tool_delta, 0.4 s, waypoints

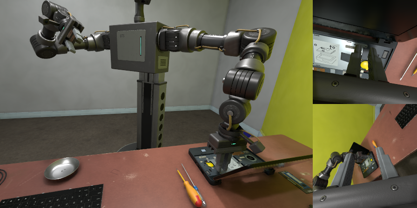R -300 -27 574, 54 46 -70, -63 77 3, 40. L 239 347 396, 0 100 0, -97 0 -23, 13. Camera 389, 2 32 95, 100 -5 0

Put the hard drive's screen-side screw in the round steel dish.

R500500500 L500500516
